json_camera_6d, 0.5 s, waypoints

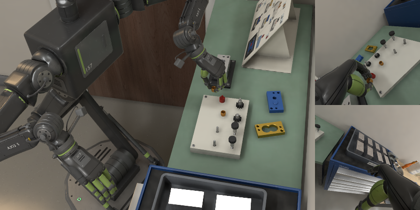R -171 218 1306, 10 66 75, 82 37 -44, 96, tips 15 -12 123, 21 106 124, 4 106 125, -13 107 122, -28 104 102. L 202 -65 1662, 10 66 74, -90 -25 35, 11, tips 16 -35 123, 24 -60 125, 7 -61 125, -10 -42 56, -22 -42 51. Base. Camera 1302, -10 -66 -74
{"right": {"position": [-0.171, 0.218, 1.306], "rotation": [0.565, -0.653, 0.505, 0.820, 0.373, -0.435], "gripper": 0.096, "thumb": [0.015, -0.012, 0.123], "index": [0.021, 0.106, 0.124], "middle": [0.004, 0.106, 0.125], "ring": [-0.013, 0.107, 0.122], "little": [-0.028, 0.104, 0.102]}, "left": {"position": [0.202, -0.065, 1.662], "rotation": [-0.419, 0.706, -0.571, -0.902, -0.252, 0.351], "gripper": 0.011, "thumb": [0.016, -0.035, 0.123], "index": [0.024, -0.060, 0.125], "middle": [0.007, -0.061, 0.125], "ring": [-0.010, -0.042, 0.056], "little": [-0.022, -0.042, 0.051]}, "base": [0.000, 0.000, 0.000]}

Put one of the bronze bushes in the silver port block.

{"right": {"position": [-0.172, 0.218, 1.306], "rotation": [0.565, -0.652, 0.505, 0.819, 0.373, -0.436], "gripper": 0.096, "thumb": [0.015, -0.012, 0.123], "index": [0.021, 0.106, 0.124], "middle": [0.004, 0.106, 0.125], "ring": [-0.013, 0.107, 0.122], "little": [-0.028, 0.104, 0.102]}, "left": {"position": [0.233, -0.154, 1.725], "rotation": [-0.420, 0.705, -0.571, -0.902, -0.253, 0.351], "gripper": 0.000, "thumb": [0.016, -0.042, 0.121], "index": [0.023, -0.057, 0.124], "middle": [0.006, -0.056, 0.123], "ring": [-0.011, -0.043, 0.056], "little": [-0.022, -0.042, 0.051]}, "base": [0.000, 0.000, 0.000]}
